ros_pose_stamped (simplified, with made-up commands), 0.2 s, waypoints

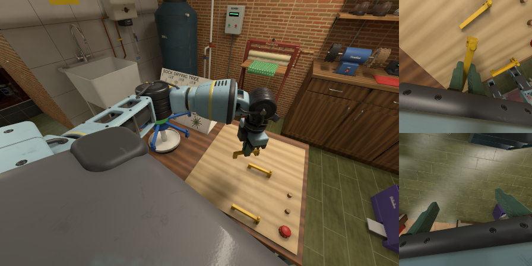R 367 -403 1197, 1 1 -100, 86 51 1, 110. L 490 135 996, 1 -2 -100, -65 -76 1, 11. Base. Head 39 44. Camera 107 52 1424, 56 46 -69, 63 -78 0
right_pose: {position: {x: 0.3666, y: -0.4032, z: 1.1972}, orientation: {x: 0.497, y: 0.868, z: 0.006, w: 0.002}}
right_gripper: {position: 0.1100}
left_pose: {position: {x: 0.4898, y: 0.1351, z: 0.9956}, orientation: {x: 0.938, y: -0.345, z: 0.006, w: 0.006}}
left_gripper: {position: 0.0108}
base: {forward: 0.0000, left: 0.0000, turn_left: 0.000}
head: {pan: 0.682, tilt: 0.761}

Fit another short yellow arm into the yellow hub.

right_pose: {position: {x: 0.3666, y: -0.4034, z: 1.1973}, orientation: {x: 0.497, y: 0.868, z: 0.006, w: 0.003}}
left_pose: {position: {x: 0.4730, y: 0.1793, z: 1.0247}, orientation: {x: 0.975, y: -0.224, z: 0.001, w: 0.006}}
left_gripper: {position: 0.0000}
base: {forward: 0.0001, left: 0.0000, turn_left: 0.000}
head: {pan: 0.680, tilt: 0.760}
